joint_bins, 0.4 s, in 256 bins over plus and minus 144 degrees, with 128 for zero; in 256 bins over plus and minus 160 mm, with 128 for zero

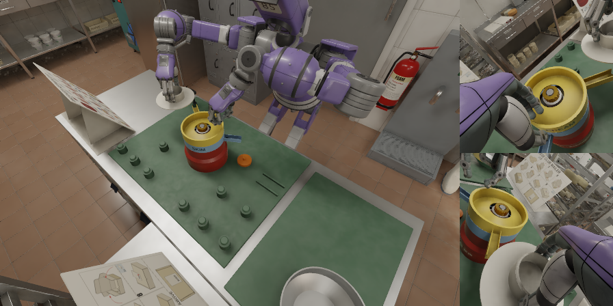R joints 133 70 -81 113 97 -71 10, 495 -230 1078, 1 1 -100, 82 57 1, 67, tips 15 6 125, 24 88 126, 6 88 125, -10 43 56. L joints 140 36 -87 112 86 -76 62, 485 19 1080, -12 -8 -99, -94 33 9, 26, tips 15 -27 124, 24 -67 125, 7 -67 125, -10 -40 66. Torso joints 379. Base. Camera 892 434 1585, -46 -44 -77, -66 75 -4

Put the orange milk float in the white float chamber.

130 119 127 127 125 128 137 138 128 128 128 128 128 128 128 128 128 128 128 128 130 134 124 141 119 122 154 69 128 128 128 128 128 128 128 128 128 128 128 128 128 128 128 128
